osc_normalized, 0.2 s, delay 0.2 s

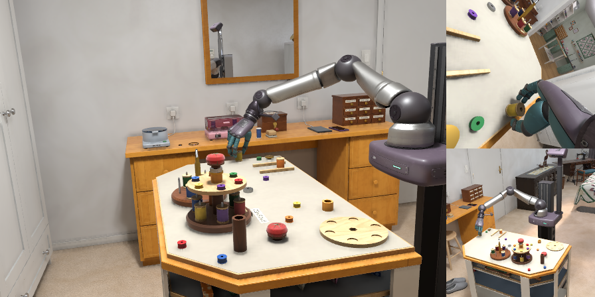R 499 -447 47, 14 -21 -97, 82 57 0, 42, tips 15 18 124, 24 75 125, 6 75 126, -10 40 66, -21 39 59. Base. Camera 854 1082 432, -18 -96 -23, -98 20 -5

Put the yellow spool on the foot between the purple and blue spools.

[0.000, 0.000, 0.000, 0.000, 0.000, 0.000, 0.57, -0.005, 0.042, 0.001, 0.001, -0.067, 0.001, 0.000, -0.067, 0.001, 0.001, -0.006, 0.003, -0.001, -0.006, 0.004, 0.000, 0.000, 0.000]
